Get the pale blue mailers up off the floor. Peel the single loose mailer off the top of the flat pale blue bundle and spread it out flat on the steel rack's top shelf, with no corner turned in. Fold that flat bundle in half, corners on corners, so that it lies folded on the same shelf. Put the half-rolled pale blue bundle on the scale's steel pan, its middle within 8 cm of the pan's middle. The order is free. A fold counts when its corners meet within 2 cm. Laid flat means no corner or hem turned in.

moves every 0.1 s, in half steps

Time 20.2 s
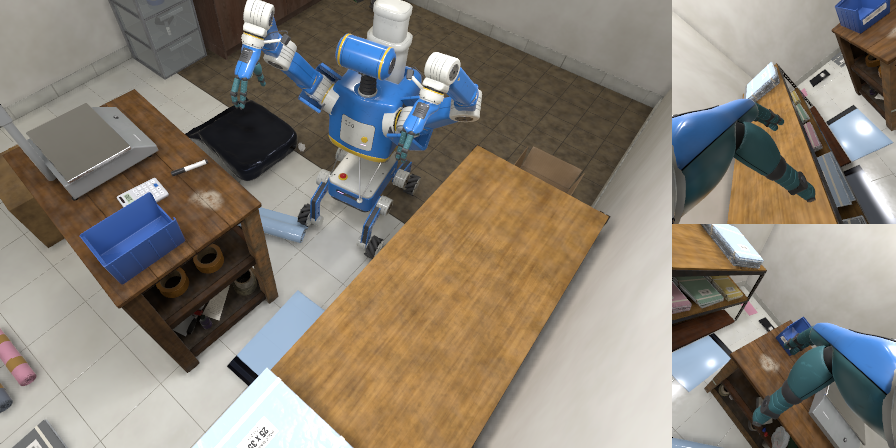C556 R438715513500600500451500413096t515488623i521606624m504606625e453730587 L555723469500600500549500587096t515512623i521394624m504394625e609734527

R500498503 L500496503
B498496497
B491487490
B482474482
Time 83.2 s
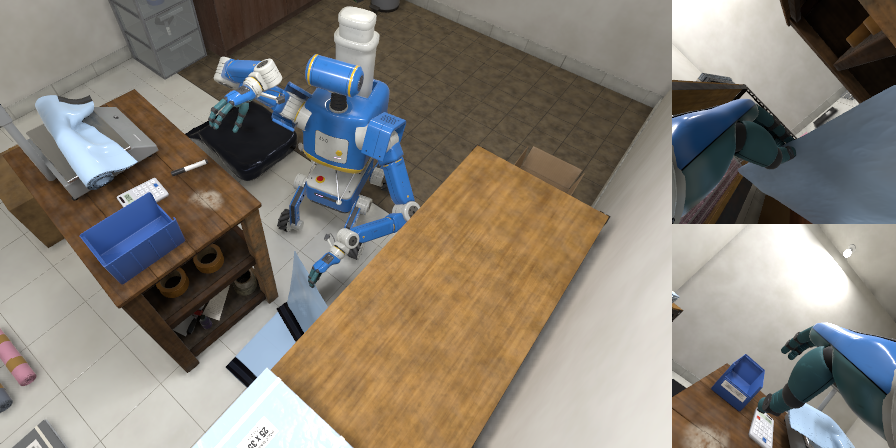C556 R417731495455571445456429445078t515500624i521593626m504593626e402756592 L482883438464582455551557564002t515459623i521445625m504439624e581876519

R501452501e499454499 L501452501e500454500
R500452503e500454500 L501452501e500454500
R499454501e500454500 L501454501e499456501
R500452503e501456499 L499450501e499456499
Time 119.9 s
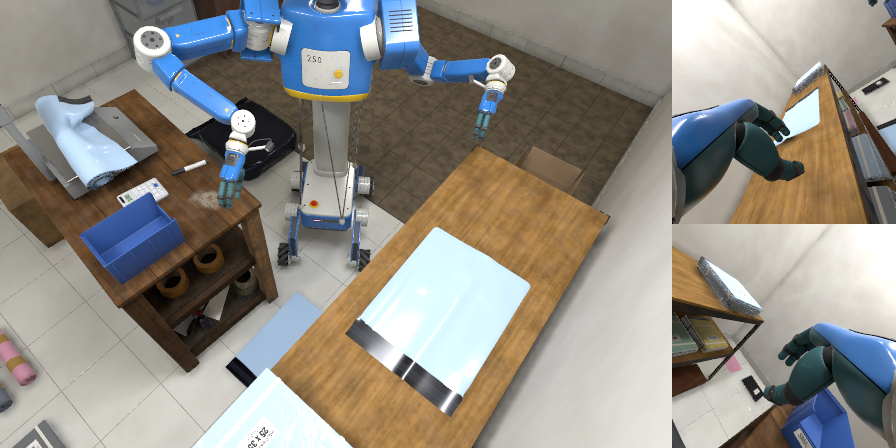C556 R427752439489591459477458412047t515516624i521578625m504578625e372684520 L620751510486590458528544585046t515484625i521422626m504422625e586756601

R515500513501506499500 L449502471503504497500
R525504518504508499500 L421504453504508499500
R529506519504510499500 L408504446506508497500
R530506521504510499500 L400504440506510497500
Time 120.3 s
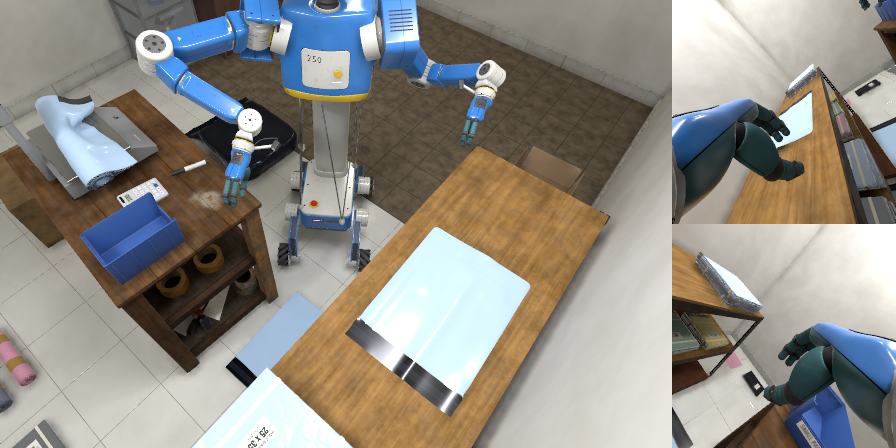C556 R431753442488592462473460413047t515516624i521578625m504578625e374685516 L607752502486591462532541585046t515484625i521422626m504422625e585758599

R532504522503512497500 L397504440504510496500
R532504522504512496500 L399504441506510497500e501522458
R532504522506512497500 L400504443506508497500e505522449
R532504522504510499500 L400504440506508497500e508522441
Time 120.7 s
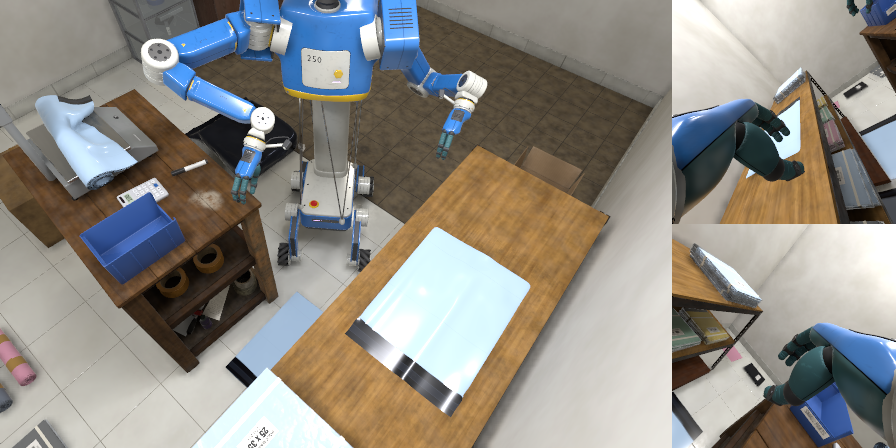C556 R437754446487593465465463414047t515516624i521578625m504578625e379688510 L587753490486593467539536585046t515484625i521422626m504422625e586762591

R533504521504510499500 L400506440504510499500e511520435
R533504521504510499500 L399504441504510499500e510520425
R532506522504512499500 L399506441504510496500e504522417
R532504522504512499500 L399504441504510496500
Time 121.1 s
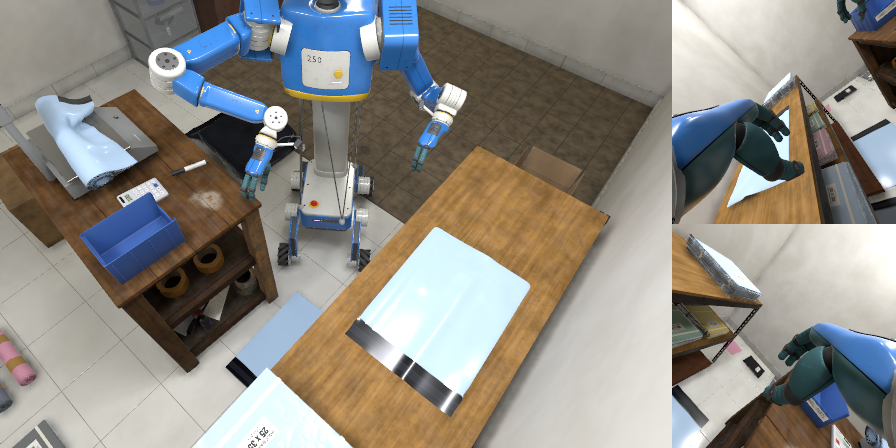C556 R444755450485594469458466416047t515516624i521578625m504578625e384691504 L567755478486595471545532584046t515484625i521422626m504422625e588766576

R530506521506510497500 L400504443506510497500
R529506519504510496500e531510474 L400504443506508497500
R528506521503510497500 L399504441506508497500
R528508521504512499500 L397504440504510499500e467512397
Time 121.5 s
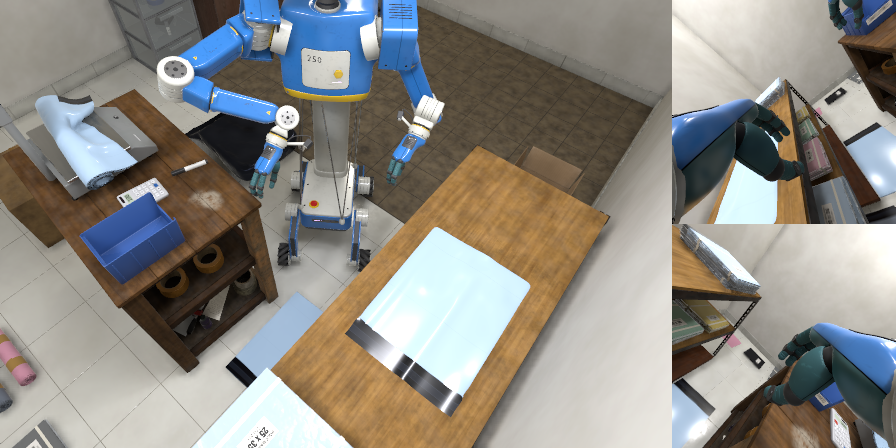C556 R450757454485595473452469418047t515516624i521578625m504578625e391693499 L547757466487596476550527582046t515484625i521422626m504422625e586768557

R525512518504512499500 L400506440506510497500e460508398
R523514516506512497500 L400508440506510497500e454504404
R523516516506510497500 L402514441506510497500
R529530519506510497500e538508476 L411532443504508499500
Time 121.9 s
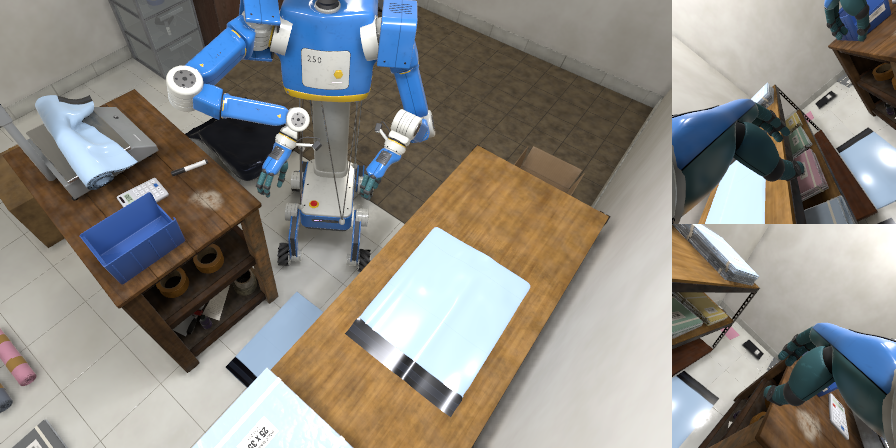C556 R455760457485596478445473421047t515516624i521578625m504578625e397698495 L527759454487597482557522579046t515484625i521422626m504422625e578769537

R533546521504508496500e552498471 L424554445503508497500
R532570519504506496500e552510473 L445580450503506497500
R525590515504504496500e540540484 L465596456503502497500
R518604511506502497500e531560493 L477604461501500499500
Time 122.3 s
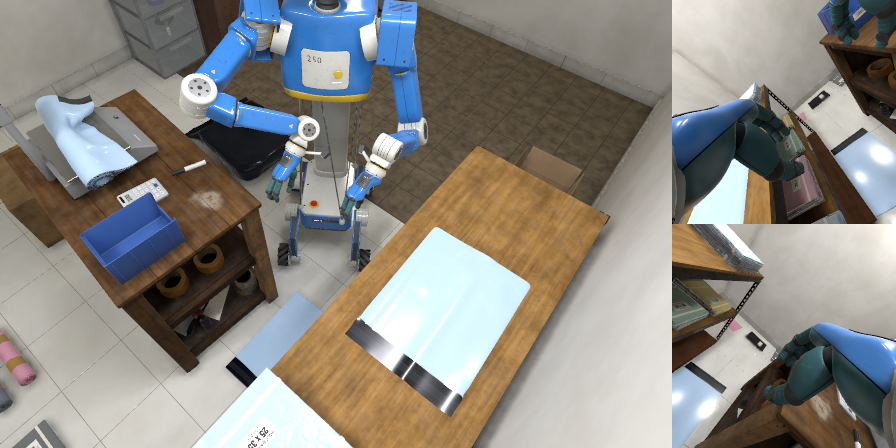C556 R461774461486597482440477423047t515516624i521578625m504578625e406701490 L515774444489598485560519578046t515484625i521422626m504422625e571770532

R515608508506500495500e527566500 L480608464501502499500
R512608508506500495500e524568505 L484610465501502499500
R511606506504502496500e524568508 L486608464501502499500
R511606506504502496500 L486610464501502499500
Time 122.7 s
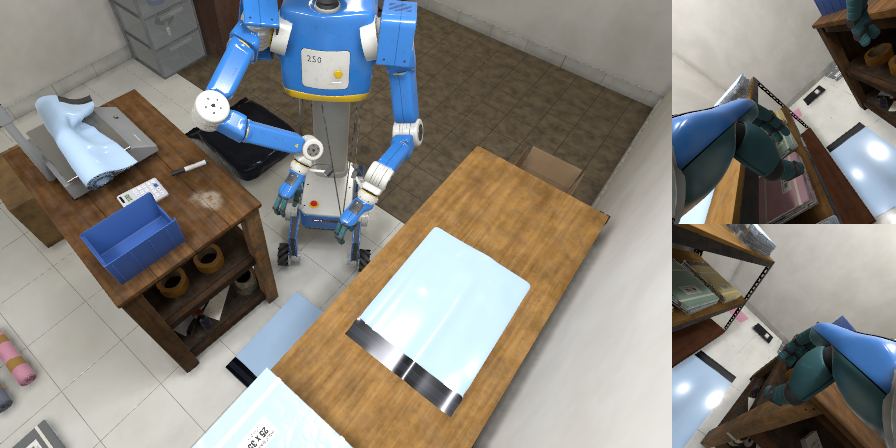C556 R464796462488598486439482423047t515516624i521578625m504578625e411714491 L511795436490599487561516577046t515484625i521422626m504422625e567771532

R513604505504502496500 L486608464501500499500
R511590506504500496500 L487594471501500499500
R508570506503500494500 L489572477501500499500
R504538504 L495540488
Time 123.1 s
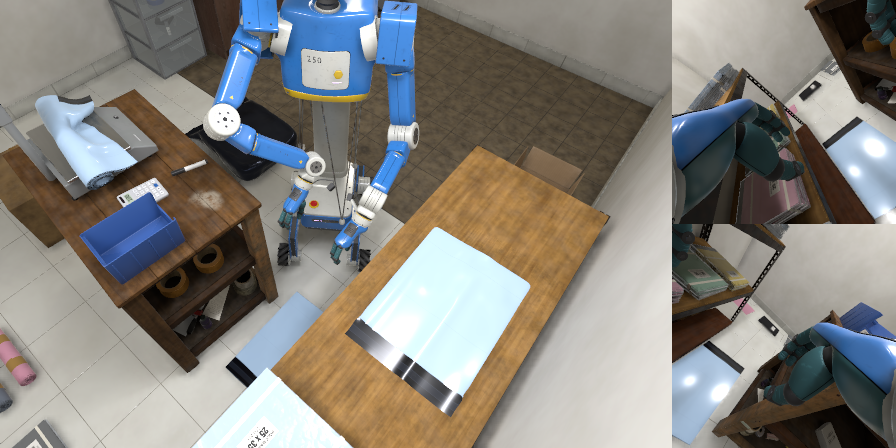C556 R466814463491599489438486423047t515516624i521578625m504578625e416727494 L508815430491599489562514577046t515484625i521422626m504422625e562770528

R501514504 L497512497
R501498501 L500500503
hold
hold
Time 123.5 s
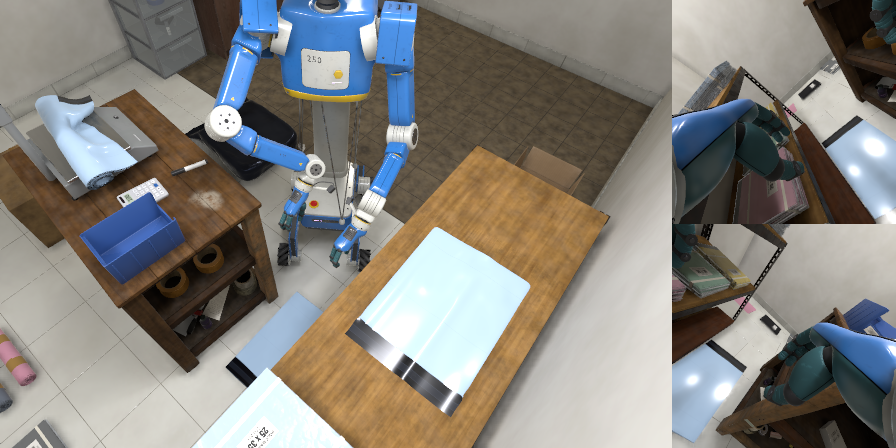C556 R466816463492599489438486423047t515516624i521578625m504578625e416728494 L508817429491599489562514577046t515484625i521422626m504422625e562770527

hold
hold
R499498501
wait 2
Re492518512
Re478548535
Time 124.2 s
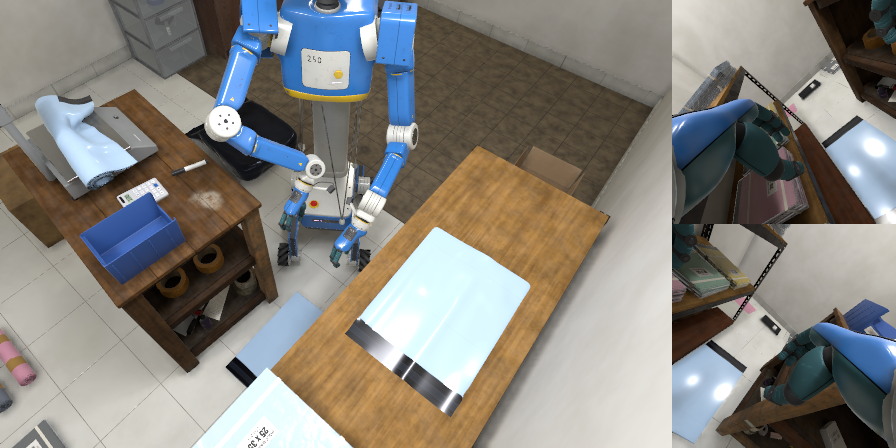C556 R466816463492599489438486423047t515516624i521578625m504578625e416729495 L508817429491599489562514577046t515484625i521422626m504422625e562770527

Re467574555
Re471582566
Re481580570
Re490578575
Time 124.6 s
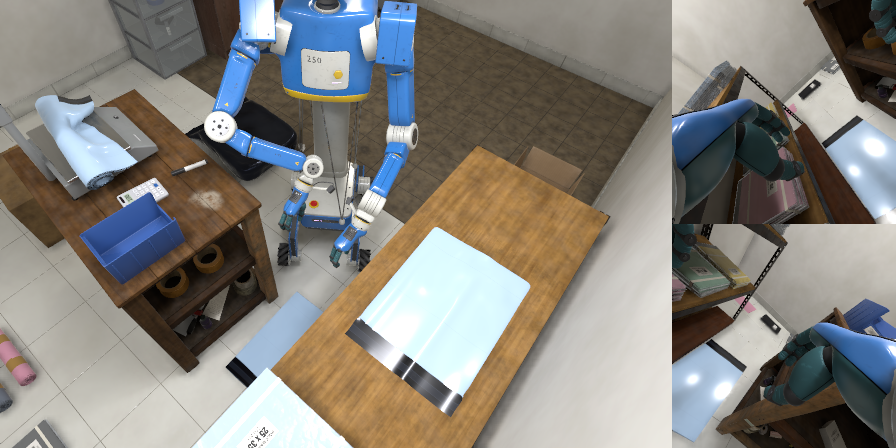C556 R466816463492599489438487423047t515516624i521578625m504578625e410744507 L508817429491599489562514577046t515484625i521422626m504422625e562770527

Re500578576
Re510574578
Re520570580
R503498503e528566583
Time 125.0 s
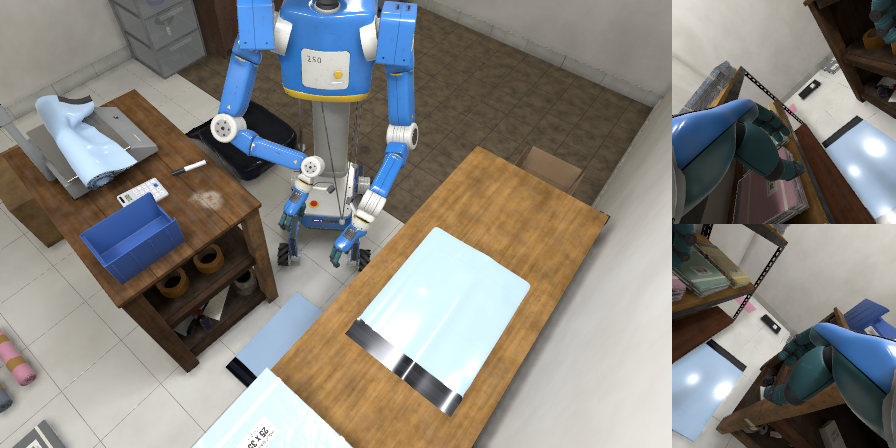C556 R466816463492599490438487423047t515516624i521578625m504578625e411758522 L508817429491599489562514577046t515484625i521422626m504422625e562770527

Re537562583
Re545556584
Re555550583
Re553540571
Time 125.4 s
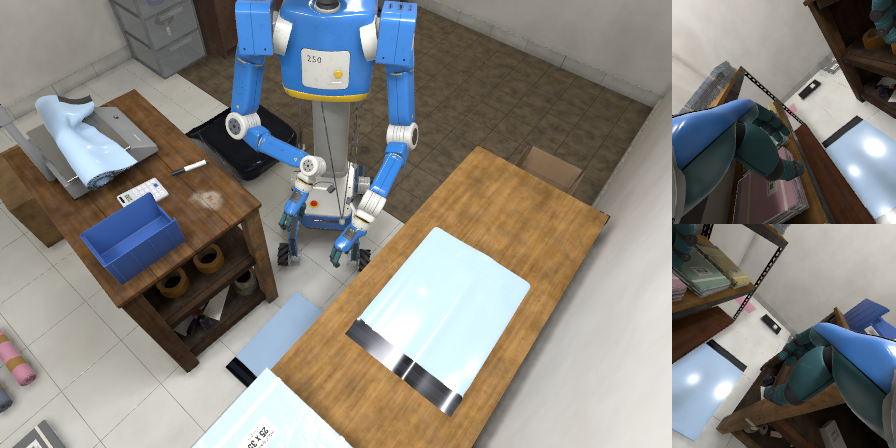C556 R466816463492599489438487423047t515516624i521578625m504578625e419770539 L508817429491599489562514577046t515484625i521422626m504422625e562770527

R500500503
R499500501499500501500
R500498500
hold
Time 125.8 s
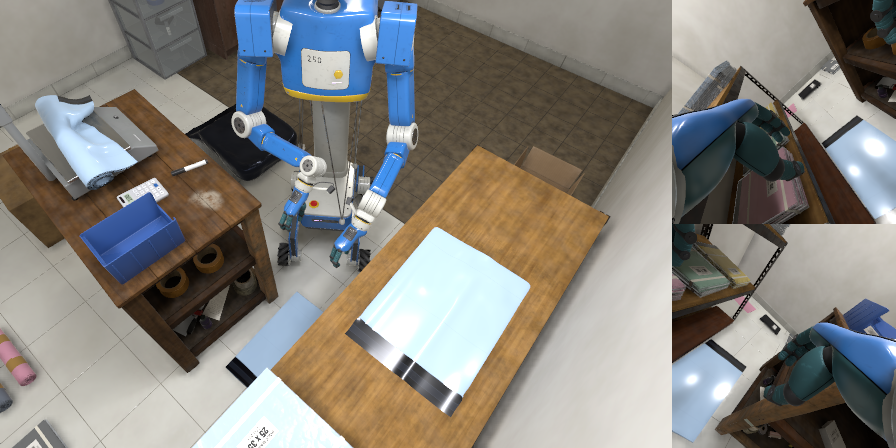C556 R466817463491599489438486423047t515516624i521578625m504578625e423772544 L508817429491599489562514577046t515484625i521422626m504422625e562770527

hold
hold
R500502503e504506504 L500502503
R499510501e504514504 L499510501e497512500
R499520501e503524503 L499520501e497524500
